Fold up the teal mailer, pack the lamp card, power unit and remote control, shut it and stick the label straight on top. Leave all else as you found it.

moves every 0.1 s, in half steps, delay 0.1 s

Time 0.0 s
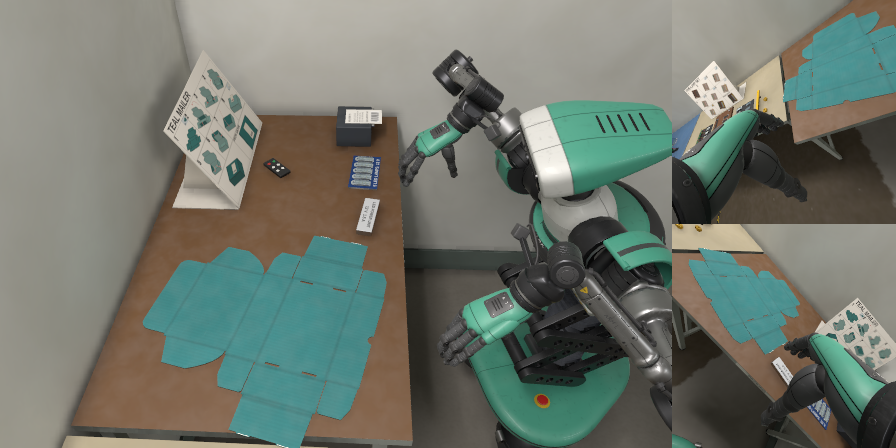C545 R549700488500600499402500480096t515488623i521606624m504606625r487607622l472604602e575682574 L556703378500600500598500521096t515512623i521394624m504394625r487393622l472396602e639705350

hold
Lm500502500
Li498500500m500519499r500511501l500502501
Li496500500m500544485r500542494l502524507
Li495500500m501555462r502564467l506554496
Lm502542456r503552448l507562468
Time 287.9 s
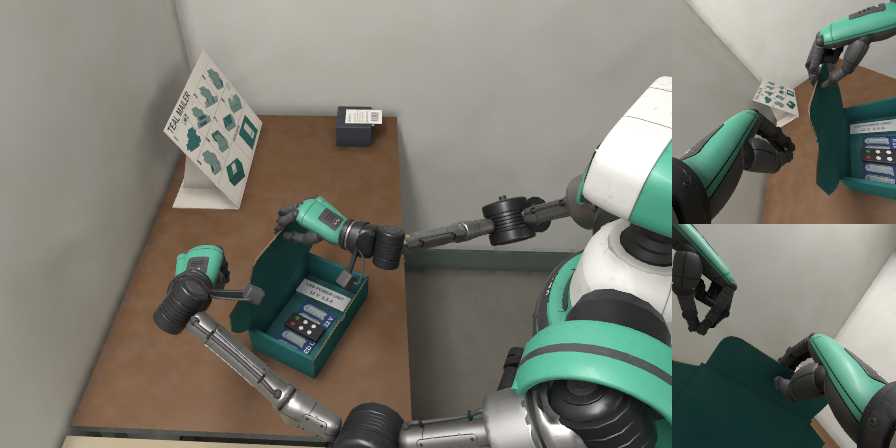C545 R471687432429559539449419529001t515537623i524554626m506552625r490541557l479541551e589701450 L443690405498594533506533406000t515458624i524449626m506450625r490459560l478460555e507681325

R527538488520500536500r500501499l500501499 L520496556497506500500
R520546492520500536500 L519496557497506500500
R514550495519502534500t502515494i497488495r500501499 L517496558496506501500
R507550499518502533500t501512496m499490495r500502499 L517498558496506501500
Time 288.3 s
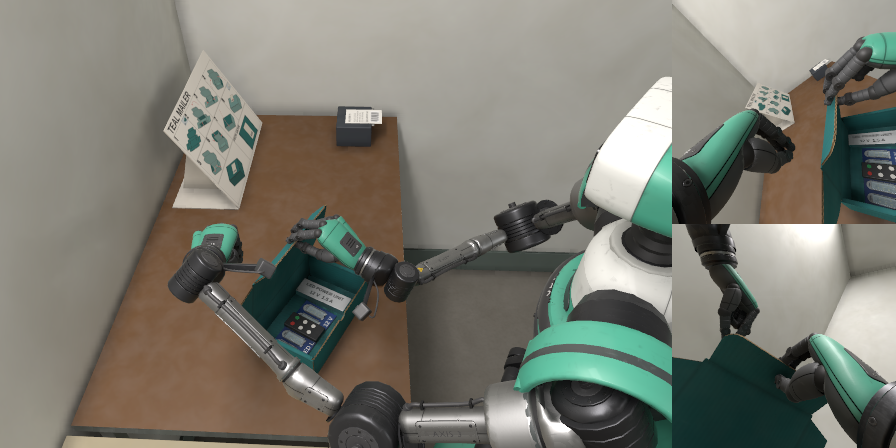C545 R476692429417533545471406516000t516542622i524554626m506554626r490542556l478541551e595705449 L447689416499595530502530405000t515458624i524449626m506450625r490459560l478460555e507679332

R501548501516500529500 L519498557497506500500
R499548501515500524500t501509497i497488495m499488494 L519498557497506500500
R497544503512500521500 L519496557497506500500
R497530503508500514500 L519496557497506500500
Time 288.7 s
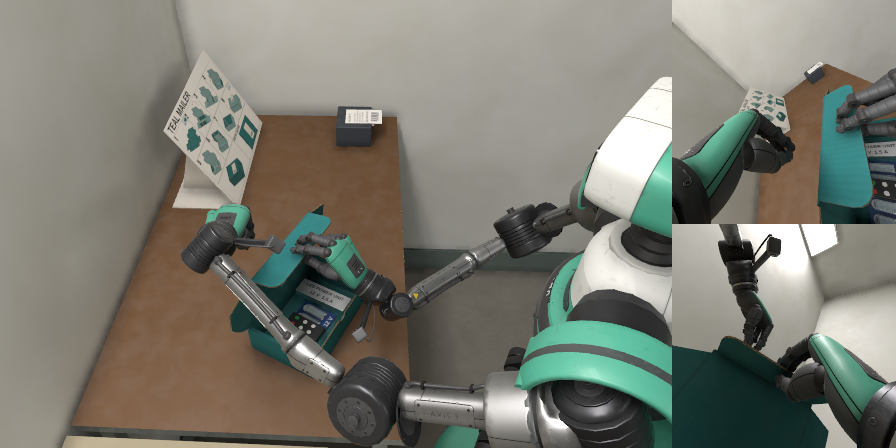C545 R477699428413511548490401506000t515540623i524553625m505553625r490543556l478542550e594706447 L451688428500596528498528404000t515458624i524449626m506450625r490459560l478460555e507675340

Rt501512495m500490494 L519496557497506500500
L519496557497506500500
L520498553497504500500
L513498534
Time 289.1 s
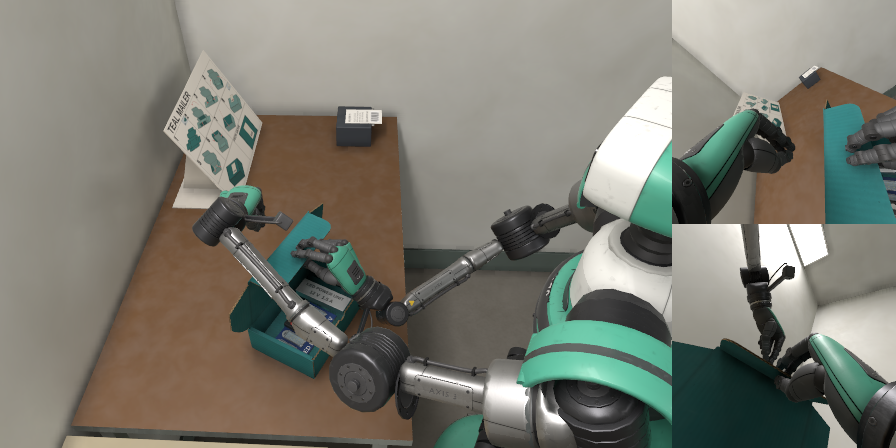C545 R477700428412508548493400504000t515539623i524552625m505553624r490543556l478542550e593706447 L455688439502597526494526404000t515458624i524449626m506450625r490459560l478460555e508669349

L504498513500502500500
hold
L497500500500500500500
Rt501510497i498492497m500493497 L499502501
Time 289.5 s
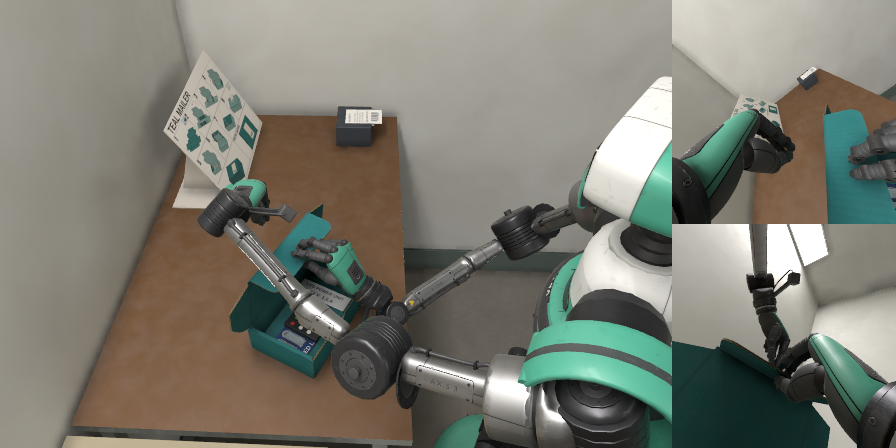C545 R477700428412508548493400504000t515539623i524552625m505553624r490543556l478542550e593706447 L456688440502597526493526404000t515458624i524449626m506450625r490459560l478460555e509668350

R498510504t500503499i499497499m500498499 L500520500
R498516504t500499500i500501500m500501500 L501538499
R497518503t500499500i500501500 L501550499
R496518504t500498500i500501499m500501499 L501548499
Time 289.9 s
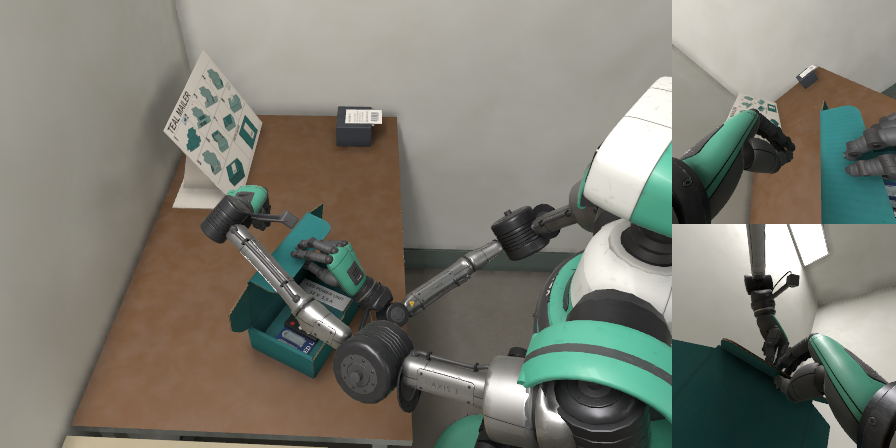C545 R477701428412508548493400504002t515538623i524556626m505556626r490543556l478542550e593706446 L456694440502597526493526404000t515458624i524449626m506450625r490459560l478460555e510671350

R496518504t500497500i500501499m500501499 L504546499
R497518503t500493500i500505499m500505499r500499501l500499501 L504540499
R497518503t500488501i500512499m500511499r500499502l501497503 L509528495
R497516503i500512499m501512499r500498506l500499504 L511514492
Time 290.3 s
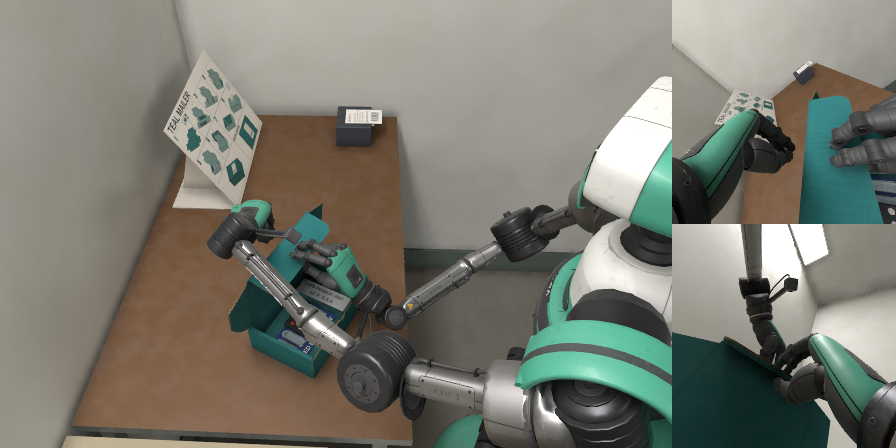C545 R476704429412508548493400504017t515532623i525564625m505564625r490542557l478540552e592706445 L458702440502597526493526404000t515458624i524449626m506450625r490459560l478460555e511676348

R497516503i499510499m501509499r500499504l500499504 L516508490
R497518503500500500500i498504499m502504499r500499506l500500506 L517504492
R494522506501500504500m501500499r500499505 L511500495
R491524505504500507500i499497500m501496500 L504500496
